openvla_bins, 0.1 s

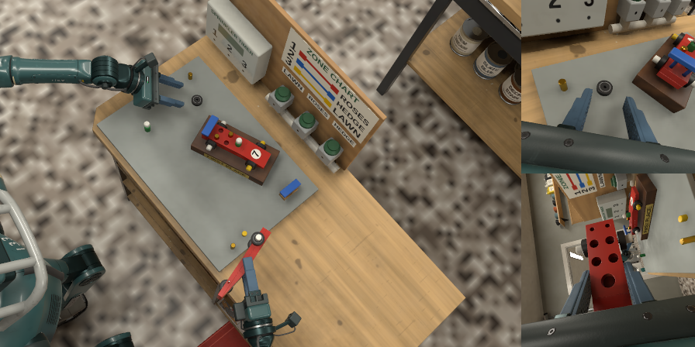R -31 201 1258, -20 -93 31, -13 33 93, 44. L -214 -206 1494, 74 16 66, 7 94 -32, 45. Base. Camera 1420, 12 -33 -94

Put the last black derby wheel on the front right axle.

128 128 128 128 128 128 79 131 128 130 128 128 128 104 128 128 128
